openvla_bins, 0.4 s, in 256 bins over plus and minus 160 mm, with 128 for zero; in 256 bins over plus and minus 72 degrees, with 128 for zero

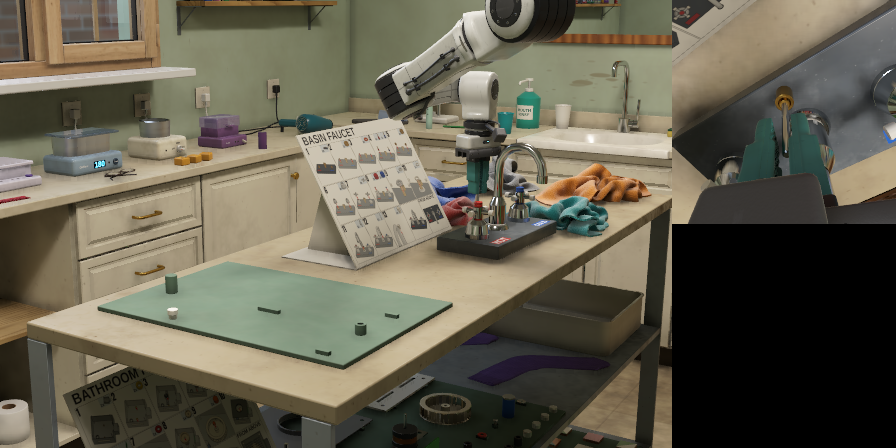R 320 -82 2162, 1 97 23, 84 -13 53, 12. Base. Camera 529, 0 -97 -23

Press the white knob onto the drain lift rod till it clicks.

128 123 127 128 128 128 56 128 128 128
